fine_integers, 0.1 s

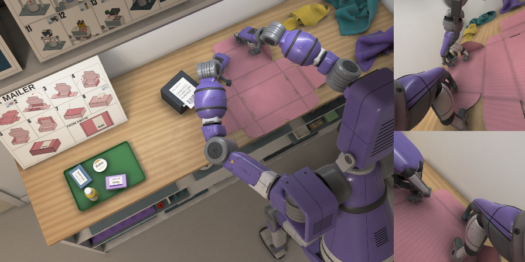R 745 -38 -1, -1 0 -100, 97 25 -1, 29, tips 15 16 107, 16 77 107, 6 44 74, -11 40 66. L 685 106 3, 4 -6 -100, -61 79 -8, 33, tips 16 -12 109, 16 -78 108, 6 -44 74, -10 -40 67. Base. Camera 43 575 1367, 32 -18 -93, -47 -89 1
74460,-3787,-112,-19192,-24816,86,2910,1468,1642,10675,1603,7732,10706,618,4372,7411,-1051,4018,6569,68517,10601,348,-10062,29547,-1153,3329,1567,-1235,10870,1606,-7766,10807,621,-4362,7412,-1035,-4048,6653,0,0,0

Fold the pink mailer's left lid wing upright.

74141,-3640,-1508,-19066,-24749,327,3130,1797,1386,10691,1605,7791,10949,619,4372,7442,-1053,4018,6577,68736,9703,1224,-10005,29538,-1289,2472,1416,-2078,10425,1608,-7753,10802,622,-4361,7442,-1035,-4047,6662,-2,2,0
